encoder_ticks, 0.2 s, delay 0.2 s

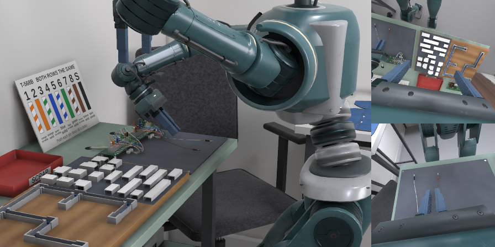R joints 83 21 -102 75 -60 104 -132, 384 -111 852, -69 -7 -72, -10 99 1, 11. L joints 132 50 -98 113 -56 102 -116, 354 200 1126, 0 0 -100, 0 100 0, 110. Torso joints 346. Base. Camera -212 1418 1376, 33 -90 -29, -94 -35 1
2994,2287,892,2899,1366,3234,552,11,3548,2619,929,3329,1411,3206,730,110,346,0,0,2048

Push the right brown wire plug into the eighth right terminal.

2934,2252,880,2803,1457,3268,568,11,3547,2620,928,3332,1410,3204,730,110,348,0,0,2048
